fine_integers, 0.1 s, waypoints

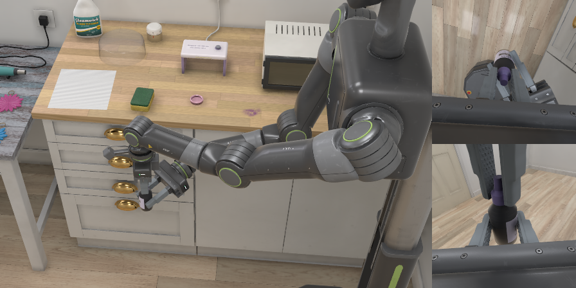R 624 -18 63, 69 68 -26, 70 -71 1, 37. L 623 -20 116, 0 0 -100, 16 -99 0, 20. Camera 351 1116 1379, 5 -72 -69, -100 -8 2
62423,-1847,6290,-20208,-8301,-15538,3705,62258,-1991,11603,-31297,-2589,-30,2044

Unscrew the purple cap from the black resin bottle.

62411,-1851,6276,-20271,-8237,-15560,3114,62297,-1976,11694,-27122,-15802,35,46
